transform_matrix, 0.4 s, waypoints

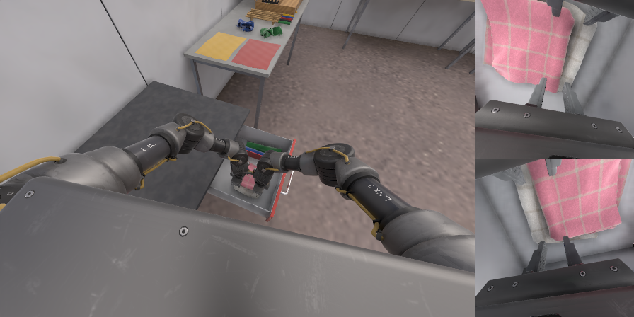R 424 -37 685, 4 0 -100, 98 -18 4, 33. L 444 74 684, 3 -1 -100, -98 18 -4, 33. Base. Head 12 60. Camera 115 14 1523, 49 10 -87, 21 -98 0
right matrix: 0.179 0.983 0.041 0.424 0.984 -0.179 -0.002 -0.037 0.005 0.040 -0.999 0.685; gripper: 0.033
left matrix: -0.180 -0.983 0.034 0.444 -0.984 0.180 -0.012 0.074 0.006 -0.036 -0.999 0.684; gripper: 0.033
base: 0.000 0.000 0.000
head: 0.210 1.048

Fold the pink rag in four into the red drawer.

right matrix: 0.179 0.984 0.009 0.420 0.984 -0.179 0.000 -0.037 0.002 0.009 -1.000 0.707; gripper: 0.037
left matrix: -0.180 -0.984 0.010 0.440 -0.984 0.180 -0.004 0.075 0.003 -0.011 -1.000 0.706; gripper: 0.037
